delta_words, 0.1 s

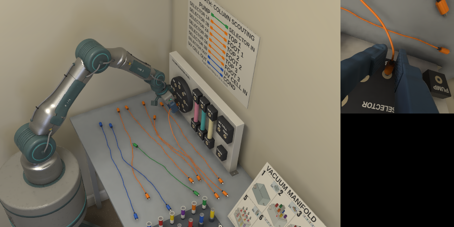R 11 1369 1501, 34 92 20, -52 0 85, 19. Base. Camera 1451, 0 69 73, 100 0 0

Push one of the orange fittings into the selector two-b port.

R near 1 tipaway 0 B500500500
